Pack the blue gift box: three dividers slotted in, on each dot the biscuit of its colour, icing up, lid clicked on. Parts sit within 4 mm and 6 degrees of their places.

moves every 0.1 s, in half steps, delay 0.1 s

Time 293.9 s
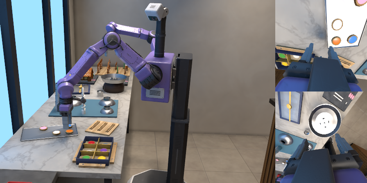C519 R451610803500600500579500562094e533571802 L409666587501600500501500600053e465556618

L415566555e446580513
L446568532e460568505
L476550512e477540501
hold
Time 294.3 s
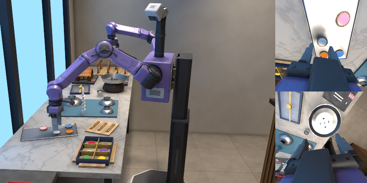C519 R451610804500600500579500562094e533571802 L394675597501600500501500600053e456569621

L499508498
hold
hold
hold
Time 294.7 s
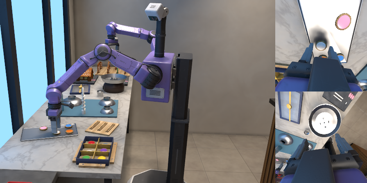C519 R451610804500600500579500562094e533571802 L393678598500600500501500600053e455572621

hold
hold
L500510500
L500522500
L500528500
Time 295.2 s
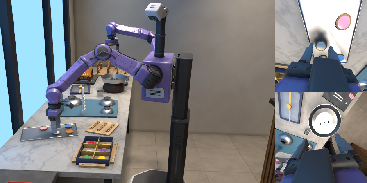C519 R451610804500600500579500562094e533571802 L393679598500600500501500600053e455573621

L500524500
L500516500
hold
hold
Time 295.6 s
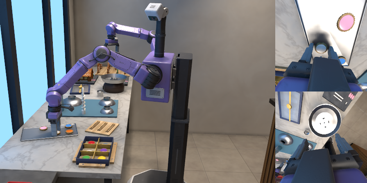C519 R451610803500600500579500562094e533571802 L393683598500600500501500600053e454575620

L500500500500500500488
hold
hold
hold
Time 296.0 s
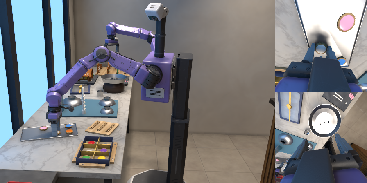C519 R451610804500600500579500562094e533571802 L393683598500600500501500600042e454575620

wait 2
L500486500
L505468496
L525444480
L551430455
L583442428
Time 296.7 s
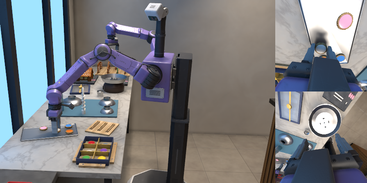C519 R451610804500600500579500562094e533571802 L396676595500600500501500600042e457568620

L608466408e546432459
L622488396e545442447
L626498392e544452440
L626500392e544458435
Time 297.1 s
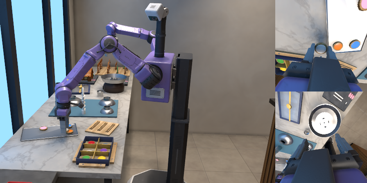C519 R451610803500600500579500562094e533571802 L414671579499600500501500600042e465558612

L629502393e546464430
L629502393e548470429
L625502394e548476429
L606502409e543484439
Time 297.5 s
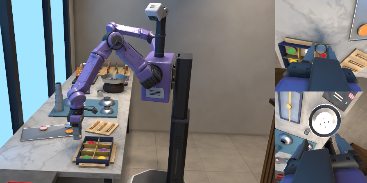C519 R451610804500600500579500562094e533571802 L432672564499600500501500600042e470553603

L583502428e533490452
L551500458
hold
L508498494
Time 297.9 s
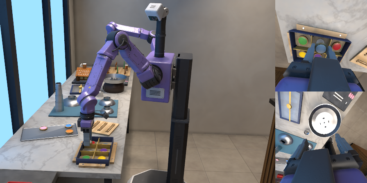C519 R451610803500600500579500562094e533571802 L445672553500600500501500600042e477551593

hold
hold
hold
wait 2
L500516500
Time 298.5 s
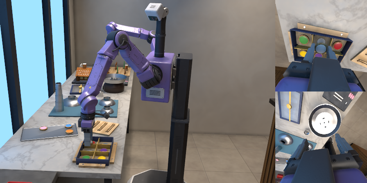C519 R451610803500600500579500562094e533571802 L445672553500600500501500600042e477551594

L500532500500502500500
L500546500
L500546500
L500542500
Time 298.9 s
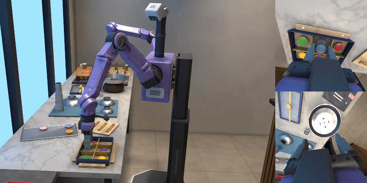C519 R451610804500600500579500562094e533571802 L445677553500600500502500600042e475554591

L500534500
L500524500
L500514500500500500503
L500508500
